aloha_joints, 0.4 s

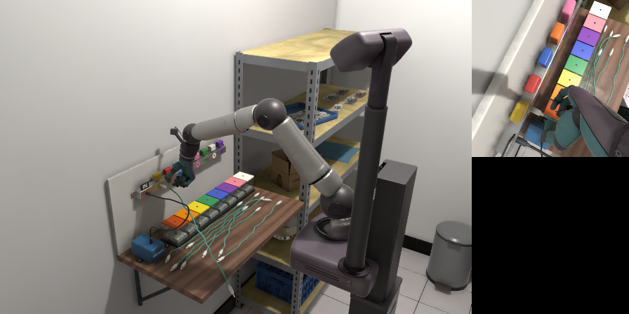R joints -15 41 -16 74 18 51 96, 692 99 1086, 33 65 -68, 2 -73 -68, 11, tips 17 29 106, 18 65 108, 6 44 74, -10 40 66, -21 39 59. Torso joints 760. Base. Camera -328 1153 1854, 51 -76 -41, -83 -56 0
[-0.266, 0.716, -0.288, 1.285, 0.321, 0.888, 1.679, 0.12, 0.017, 0.029, 0.106, 0.018, 0.065, 0.108, 0.006, 0.044, 0.074, -0.010, 0.040, 0.066, -0.021, 0.039, 0.059, 0.760, 0.000, 0.000, 0.000]

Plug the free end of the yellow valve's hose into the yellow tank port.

[-0.472, 0.460, -0.360, 1.731, 0.090, 0.455, 1.551, 0.11, 0.017, 0.029, 0.107, 0.018, 0.065, 0.108, 0.006, 0.044, 0.075, -0.010, 0.040, 0.066, -0.021, 0.039, 0.059, 0.759, 0.000, 0.000, 0.000]
